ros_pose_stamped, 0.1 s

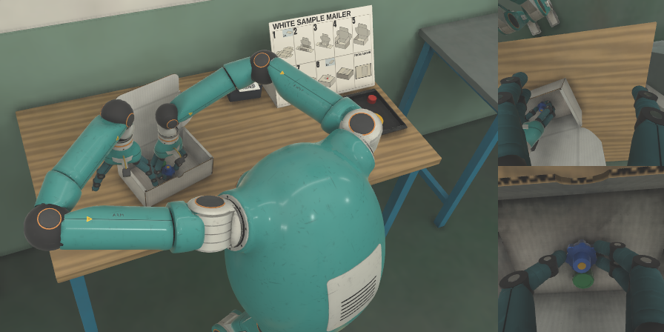R 470 75 827, 2 0 -100, 2 100 0, 35, tips 0 -27 145, 12 24 146, -12 26 147. L 355 278 1022, -1 0 -100, 41 91 0, 126, tips 0 76 146, 12 -74 147, -12 -74 147. Base. Camera -476 669 2123, 47 -47 -75, -62 -78 10
right_pose: {position: {x: 0.4699, y: 0.0747, z: 0.8273}, orientation: {x: 0.008, y: 1.000, z: 0.000, w: 0.009}}
right_gripper: {position: 0.0347}
right_thumb: {thumb_x: 0.0000, thumb_y: -0.0271, thumb_z: 0.1453}
right_index: {index_x: 0.0115, index_y: 0.0236, index_z: 0.1464}
right_middle: {middle_x: -0.0115, middle_y: 0.0256, middle_z: 0.1468}
left_pose: {position: {x: 0.3546, y: 0.2775, z: 1.0217}, orientation: {x: -0.209, y: -0.978, z: 0.000, w: 0.006}}
left_gripper: {position: 0.1261}
left_thumb: {thumb_x: 0.0000, thumb_y: 0.0755, thumb_z: 0.1456}
left_index: {index_x: 0.0115, index_y: -0.0740, index_z: 0.1465}
left_middle: {middle_x: -0.0115, middle_y: -0.0738, middle_z: 0.1468}
base: {forward: 0.0000, left: 0.0000, turn_left: 0.000}

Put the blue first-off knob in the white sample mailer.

right_pose: {position: {x: 0.4704, y: 0.0742, z: 0.8196}, orientation: {x: 0.008, y: 1.000, z: 0.001, w: 0.011}}
right_gripper: {position: 0.0197}
right_thumb: {thumb_x: 0.0000, thumb_y: -0.0180, thumb_z: 0.1432}
right_index: {index_x: 0.0115, index_y: 0.0164, index_z: 0.1452}
right_middle: {middle_x: -0.0115, middle_y: 0.0175, middle_z: 0.1446}
left_pose: {position: {x: 0.3547, y: 0.2776, z: 1.0215}, orientation: {x: -0.209, y: -0.978, z: 0.000, w: 0.006}}
left_thumb: {thumb_x: 0.0000, thumb_y: 0.0754, thumb_z: 0.1456}
left_index: {index_x: 0.0115, index_y: -0.0736, index_z: 0.1461}
left_middle: {middle_x: -0.0115, middle_y: -0.0737, middle_z: 0.1469}
base: {forward: 0.0000, left: -0.0001, turn_left: 0.000}
